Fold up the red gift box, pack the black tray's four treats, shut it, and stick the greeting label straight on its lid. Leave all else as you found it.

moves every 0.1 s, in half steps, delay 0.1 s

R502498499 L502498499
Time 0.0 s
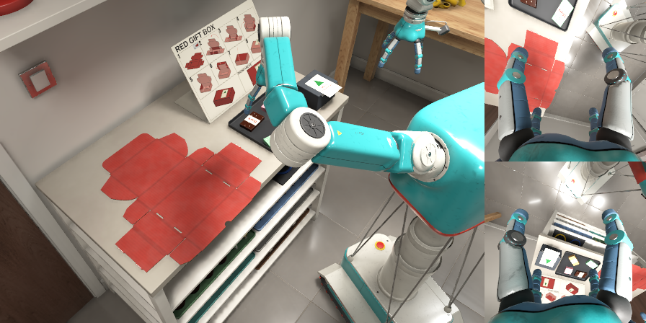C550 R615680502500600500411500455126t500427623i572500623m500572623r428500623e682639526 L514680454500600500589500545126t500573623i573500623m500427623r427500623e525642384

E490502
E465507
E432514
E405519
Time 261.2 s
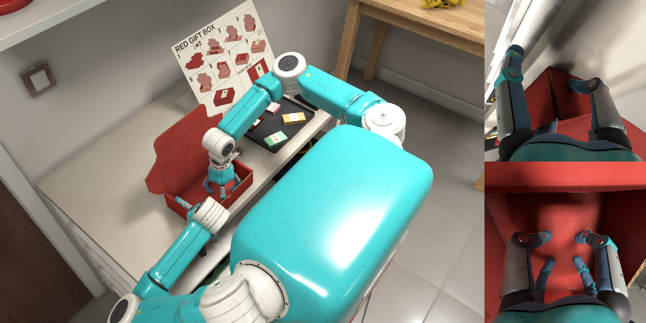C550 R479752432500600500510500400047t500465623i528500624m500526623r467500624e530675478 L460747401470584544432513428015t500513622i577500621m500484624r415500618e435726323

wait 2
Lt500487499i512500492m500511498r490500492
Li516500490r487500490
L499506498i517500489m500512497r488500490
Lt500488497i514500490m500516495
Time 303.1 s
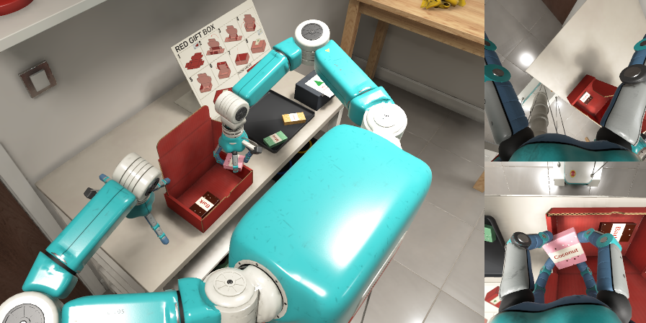C550 R487729440500600500401500490055t500467622i532500623m500535623r469500623e543656486 L431694375470593524428462558126t500605599i604500600m500396600r396500600e415657299

R470556481
R487564498
R495564504
R498560504e490532495
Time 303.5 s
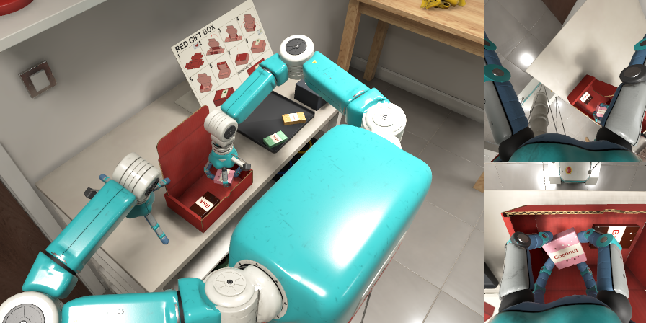C550 R481742437500600499400500490055t500467622i532500623m500535623r469500623e534664481 L431694375470593524428462558126t500605599i604500600m500396600r396500600e415657299

R500546503
R502528499
R502512499
hold
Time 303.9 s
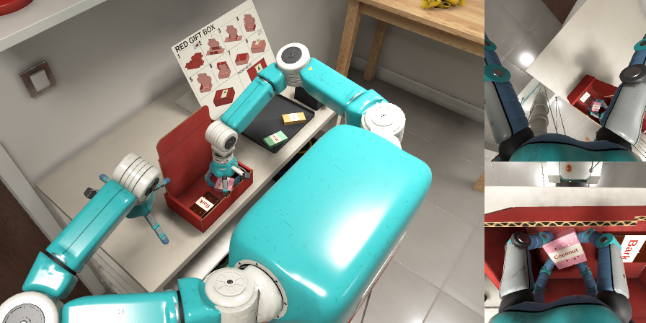C550 R481751437499600499401499490055t500467622i532500623m500535623r469500623e533670480 L431694375470593524428462558126t500605599i604500600m500396600r396500600e415657299

hold
Rt500506499i490500497m499489497r511500497
Rt500502499i496500499m500496499r504500499
Rt500499500i501500500m500501500r499500500
Rt500498500i502500500m500502500r498500500
R502500499t500497500i503500500m500503500r497500500
Rt500496500i504500500m500504500r496500500
Rt500488500i513500500m500511500r486500500
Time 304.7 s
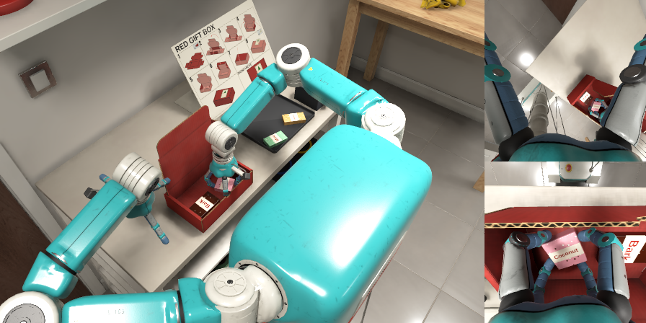C550 R481751437499600499401499490060t500464623i534500623m500537623r467500623e533670480 L431694375470593524428462558126t500605599i604500600m500396600r396500600e415657299

Rt500483500i519500500m500517500r480500500
Rm500514500
Rt500492500i510500500
hold
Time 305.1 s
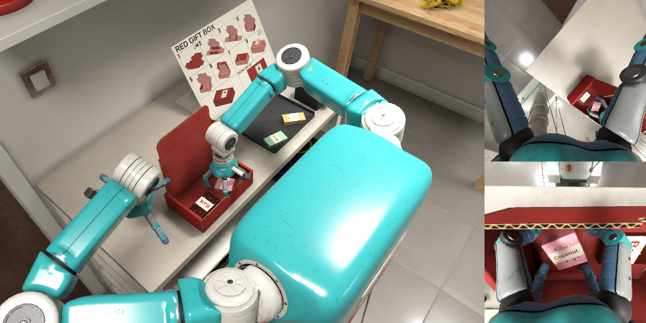C550 R481751437499600499401499490090t500448623i550500623m500551623r450500623e533670480 L431694375470593524428462558126t500605599i604500600m500396600r396500600e415657299

Rr498500500
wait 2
R502494499
R502476499
R502456499
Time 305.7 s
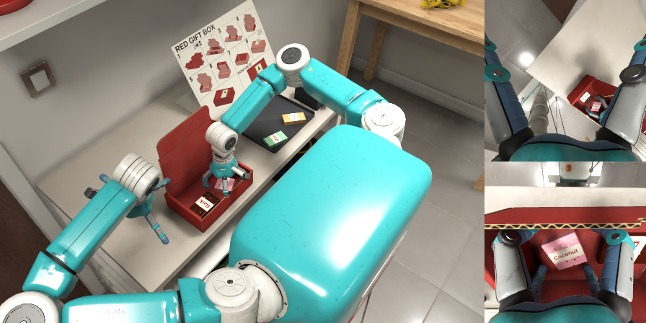C550 R481751437499600499401499490095t500446623i554500623m500554623r446500623e533670480 L431694375470593524428462558126t500605599i604500600m500396600r396500600e415657299

R504440499
R507430496
R516424500
R529426509
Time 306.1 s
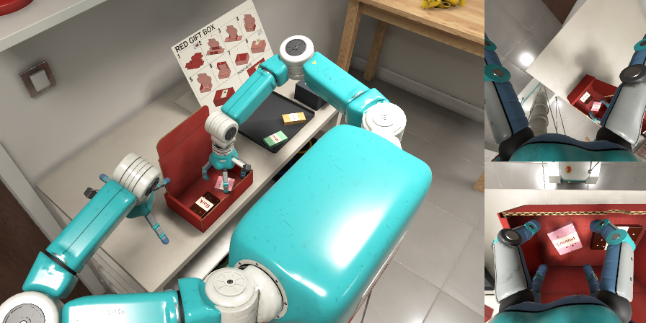C550 R481739437499600499401499490095t500446623i554500623m500554623r446500623e534663481 L431694375470593524428462558126t500605599i604500600m500396600r396500600e415657299

R551452533e555464527
R569478554e576476538
R576492564
R575496567
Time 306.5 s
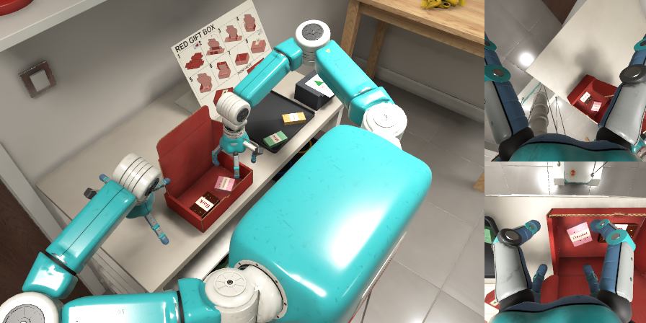C550 R491729444499600500401499490095t500446623i554500623m500554623r446500623e546656487 L431694375470593524428462558126t500605599i604500600m500396600r396500600e415657299

R574496569
R572496573500498500500
R567498577500496500500
R562498579502494499500e588490504
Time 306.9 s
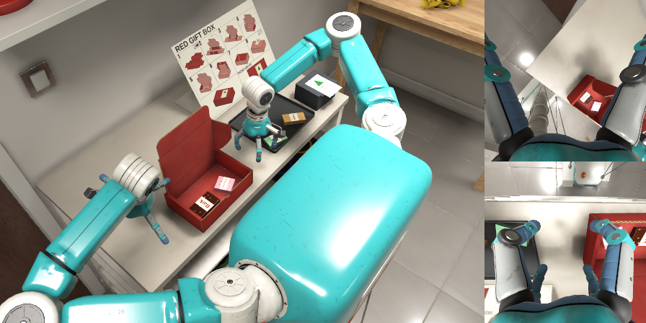C550 R508729459499600499401499489095t500446623i554500623m500554623r446500623e569655494 L431694375470593524428462558126t500605599i604500600m500396600r396500600e415657299

R556498581502492499500
R551498585500492500500
R552500587500492500500
R552500587500490500500
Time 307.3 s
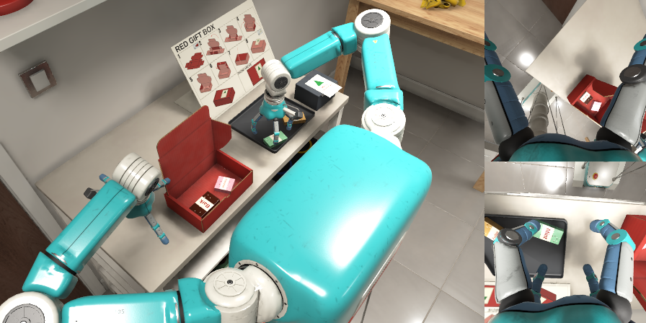C550 R520729478499600499401499484095t500446623i554500623m500554623r446500623e588653494 L431694375470593524428462558126t500605599i604500600m500396600r396500600e415657299

R551498585500490500500
R551498585502490499500
R552500587502490499500
R550500584501492502500
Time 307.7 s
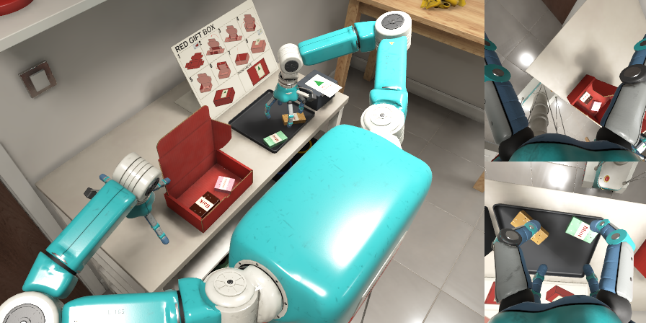C550 R532729497499600499403499477095t500446623i554500623m500554623r446500623e601654492 L431694375470593524428462558126t500605599i604500600m500396600r396500600e415657299

R543504566501494502500e522496492
R534508547
R518504524
hold
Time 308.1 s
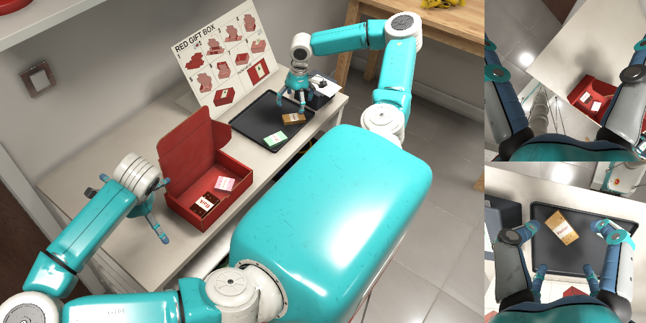C550 R541730512499600500404499472095t500446623i554500623m500554623r446500623e606653490 L431693375470593524428462558126t500605599i604500600m500396600r396500600e415657299

hold
hold
R500524503500506500500t500502500i499500500m500499500r502500500
R500550506500512500500
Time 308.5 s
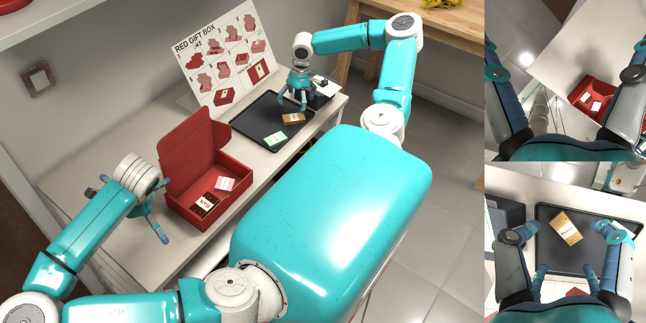C550 R541731513499600500404499473095t500446623i554500623m500554623r446500623e607654490 L431694375470593524428462558126t500605599i604500600m500396600r396500600e415657299

R501560507500514500500
R501554504500514500500i499500500m500499500
R501542502
R500532500
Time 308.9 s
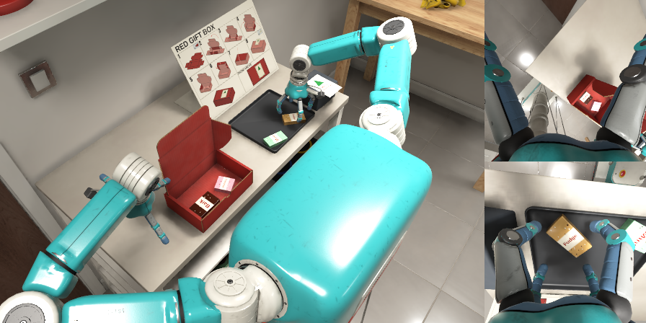C550 R542744514499600499402499483093t500447623i553500623m500553623r447500623e604658492 L431694375470593524428462558126t500605599i604500600m500396600r396500600e415657299

R500528500
R500524500
R502514499
hold
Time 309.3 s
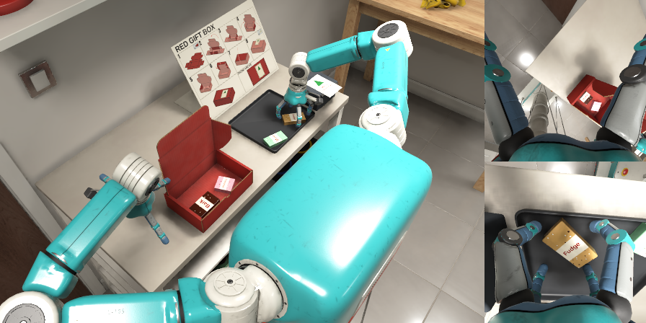C550 R541750514499600499401499483092t500447623i553500623m500553623r447500623e602661493 L431694375470593524428462558126t500605599i604500600m500396600r396500600e415657299

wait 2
Rt500504500i495500500m500494500r505500500
hold
Ri495500500m500494500r505500500
Rt500502500i495500500m500495500r505500500
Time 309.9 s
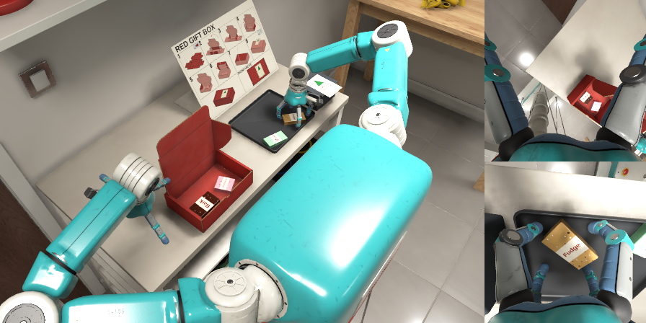C550 R541751514499600500402499483086t500450623i550500623m500549623r450500623e601661493 L431694375470593524428462558126t500605599i604500600m500396600r396500600e415657299

Rt500502500i495500500m500495500r505500500
Rt500502500i495500500m500495500r505500500
Rt500503500i495500500m500495500r505500500
Rt500505500i495500500m500499500r505500500
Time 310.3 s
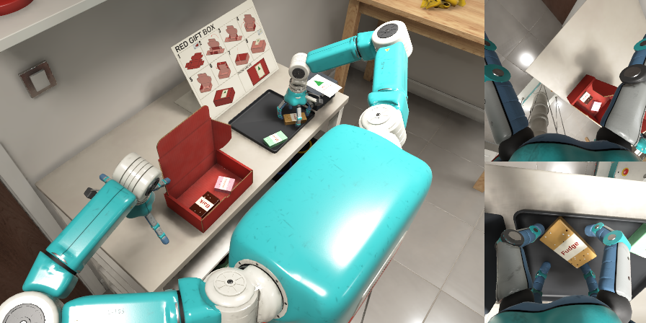C550 R541751514499600500402499483079t500452623i545500623m500545623r456500623e601661493 L431694375470593524428462558126t500605599i604500600m500396600r396500600e415657299

Rt500500501i495500500r505500500
Rt500499500i495500500r505500500
Rt500499500i495500500r505500500
Ri495500500r505500500
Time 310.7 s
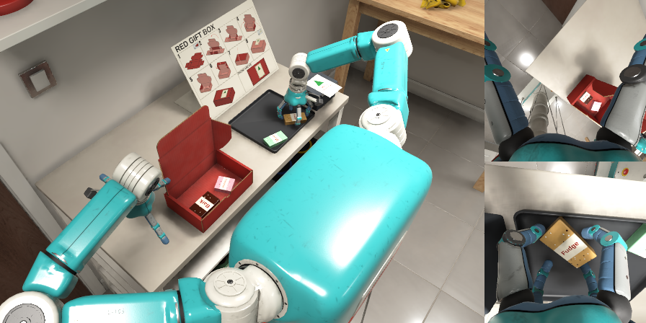C550 R541751514499600500402499483079t500453623i539500623m500545623r461500623e601661493 L431694375470593524428462558126t500605599i604500600m500396600r396500600e415657299

Ri495500500r505500500
Ri495500500r505500500
Ri500500499r505500500
Ri501500500r505500500
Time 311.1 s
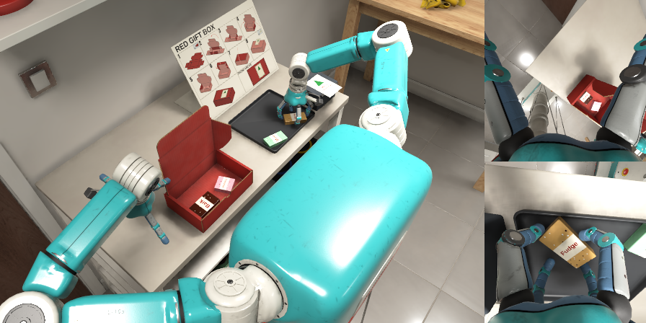C550 R541751514499600500402499483079t500452623i535500623m500545623r467500623e601661493 L431694375470593524428462558126t500605599i604500600m500396600r396500600e415657299

Rr505500500
Rr505500500
Rr505500500
Rr505500500
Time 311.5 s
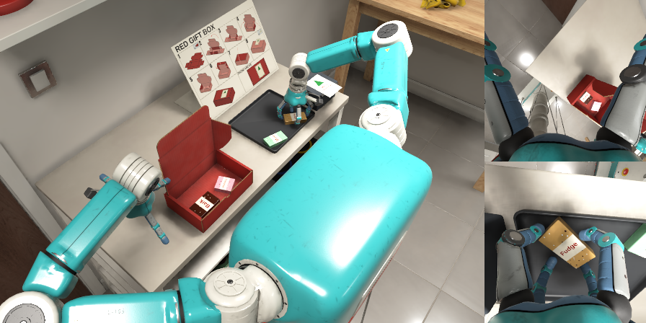C550 R541751514499600500402499483079t500452623i536500623m500545623r472500623e601661493 L431694375470593524428462558126t500605599i604500600m500396600r396500600e415657299

Rr505500500
Rr505500500
Rr505500500
Rr505500500
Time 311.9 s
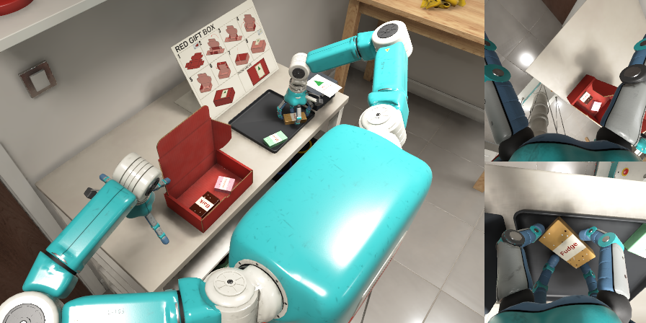C550 R541751514499600500402499483079t500452623i536500623m500545623r478500623e601661493 L431694375470593524428462558126t500605599i604500600m500396600r396500600e415657299

Rr506500500
Rr506500500
Rr506500500
Rt500502500i497500499m500497500r503500498
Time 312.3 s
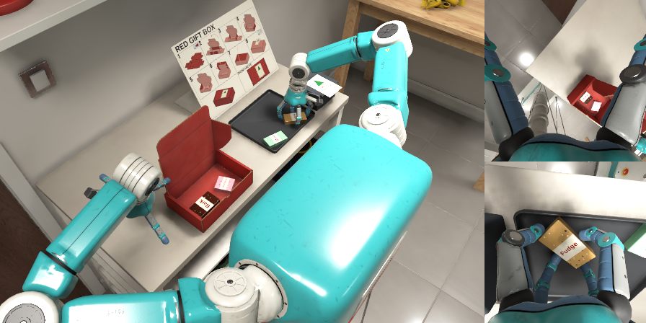C550 R541751514499600500402499483079t500452623i536500623m500545623r483500624e601661493 L431694375470593524428462558126t500605599i604500600m500396600r396500600e415657299

Rt500507499i491500498m500491499r508500495
Rt500511499i485500496m500485498r513500493
Rt500512499i484500496m500483498r514500493
Rr514500493
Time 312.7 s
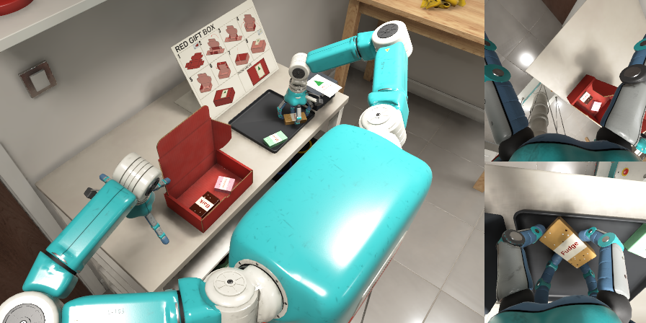C550 R541751514499600500402499483076t500454623i535500623m500543623r486500623e601661493 L431694375470593524428462558126t500605599i604500600m500396600r396500600e415657299

hold
Ri484500496
hold
R502482499
R502454499
R498434491
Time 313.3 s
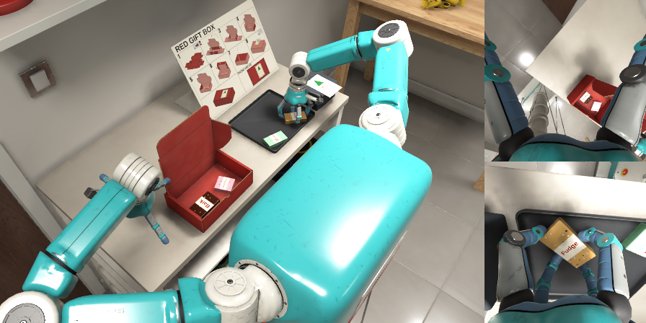C550 R541748514499600500402499483073t500456623i534500623m500542623r486500622e602661493 L431694375470593524428462558126t500605599i604500600m500396600r396500600e415657299

R490428479500502500500
R477438457e500472494
R460460431500502500500
R450476414500504500500
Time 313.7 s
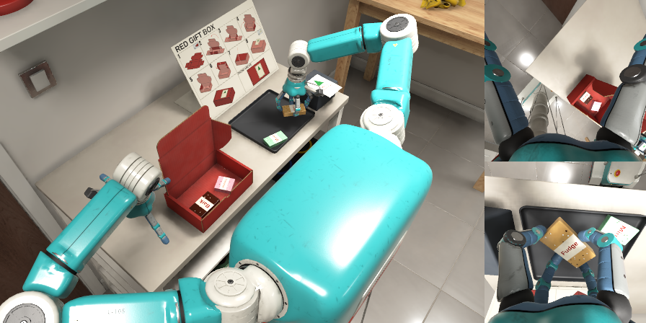C550 R538735507499600500401499484073t500456623i534500623m500542623r486500622e604655491 L431694375470593524428462558126t500605599i604500600m500396600r396500600e415657299

R448482408499504498500
R448482408m499486497r512500494
R447484406500502500500
R447484406500504500500e434494509
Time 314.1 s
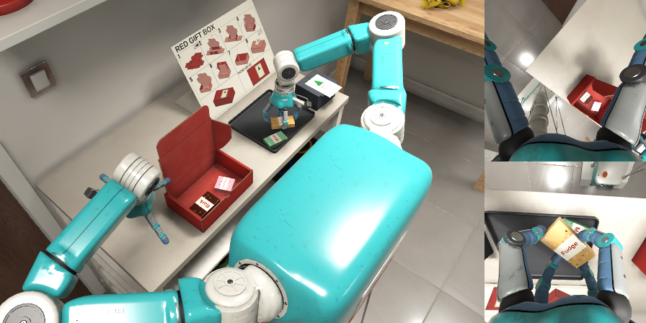C550 R526731487500600500401500486073t500456623i534500623m500542623r486500622e596654493 L431694375470593524428462558126t500605599i604500600m500396600r396500600e415657299

R447484409500504500500e427494507
R447484409500504500500e422496503
R444486409e412498498
R439488413498502501500e407498492
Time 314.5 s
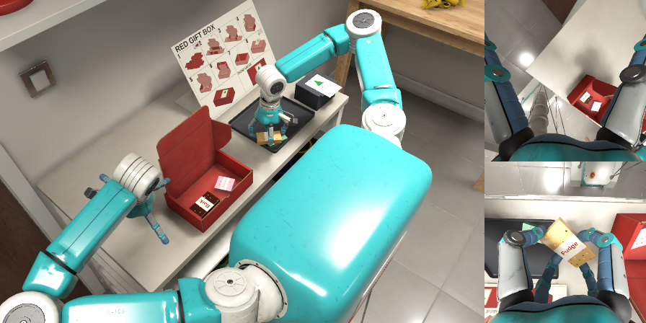C550 R514728467500600500401500489073t500456623i534500623m500541623r486500622e580654495 L431694375470593524428462558126t500605599i604500600m500396600r396500600e415657299

R435490417
R429492419m499486497
R426496421m499486497
R425498424m499486498
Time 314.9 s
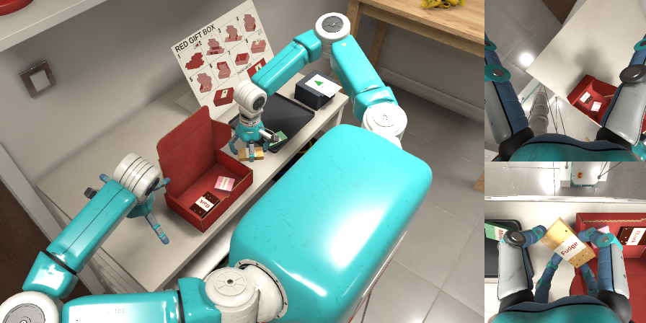C550 R498727449499600500401499489072t500456623i534500623m500541623r486500622e558654491 L431694375470593524428462558126t500605599i604500600m500396600r396500600e415657299

R424498426m498486498r511500495e406502454
R424496426m498486498
R424498426m498486498
R425502427m498486497
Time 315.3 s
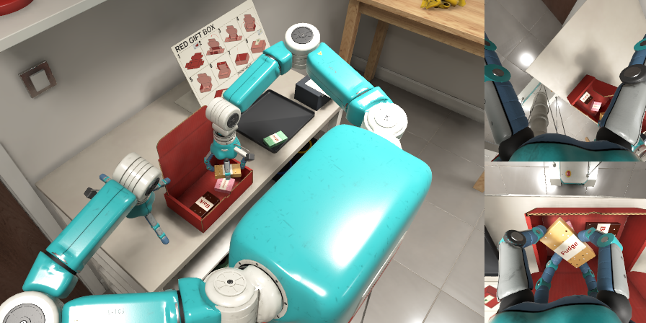C550 R481727433499600500401499490072t500456623i534500623m500542623r486500623e536655481 L431694375470593524428462558126t500605599i604500600m500396600r396500600e415657299

R429508432m498486497
R442526447m498486497
R465550472m498486498
R484564493m498486498e480538483
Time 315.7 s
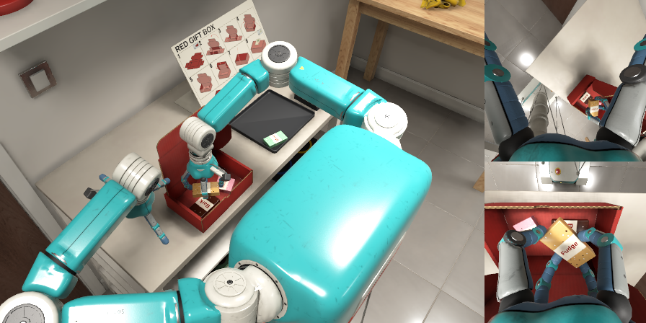C550 R468730420500600500401500490072t500456623i534500623m500541623r486500623e520660468 L431694375470593524428462558126t500605599i604500600m500396600r396500600e415657299

R493564504m498486498e491534492
R497552503m498486498
R501538502m498486498
R500518500m498486498
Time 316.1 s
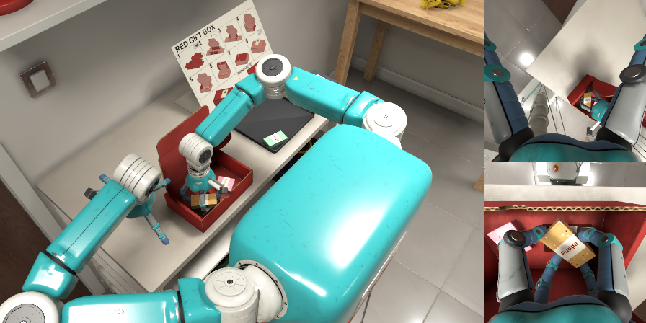C550 R465745420499600499401499489072t500456623i534500623m500542623r486500623e517668465 L431694375470593524428462558126t500605599i604500600m500396600r396500600e415657299

R502508499m497486498
Rm497486498
Rm497486498r511500495
Rm497486497
Rt500505500i492500498m499493499r506500498
Rt500499500i499500500m500500501r501500500
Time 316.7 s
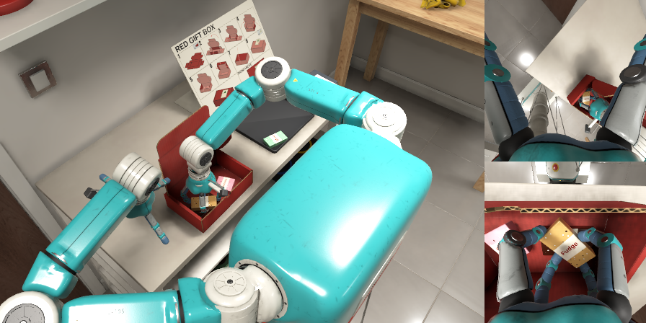C550 R465747420499600499401499489074t500455623i534500623m500543623r485500623e517670465 L431694375470593524428462558126t500605599i604500600m500396600r396500600e415657299

Rt500499500i501500500m500501500r499500500
Rt500498500i503500500m500502500r497500500
Rt500497500i503500500m500503500r496500500
Rt500492500i511500500m500507500r488500500
Rt500485500i518500500m500515500r472500500
Rt500488500i517500500m500512500r465500500
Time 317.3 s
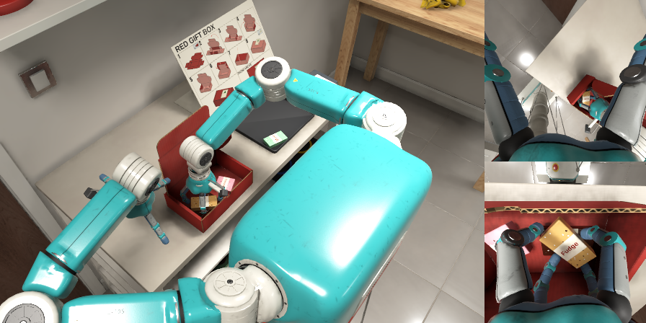C550 R465747420499600499401499489086t500448623i541500623m500548623r478500623e517670465 L431694375470593524428462558126t500605599i604500600m500396600r396500600e415657299

Rt500495500m500506500r471500500
Rt500503500r483500499
Rt500505500m500499500
Rr497500499
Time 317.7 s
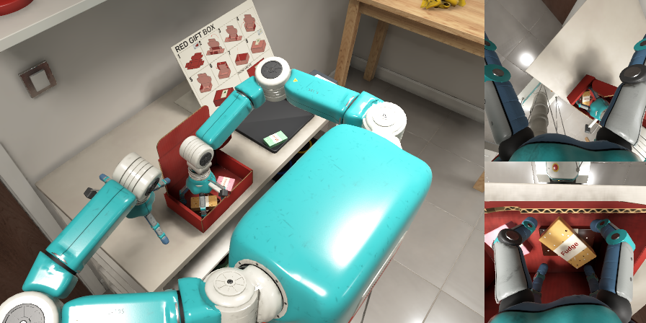C550 R465748420499600499401499489102t500442623i555500623m500557623r446500624e517670465 L431694375470593524428462558126t500605599i604500600m500396600r396500600e415657299

R502486499
R502468499
R502448499
R506434495
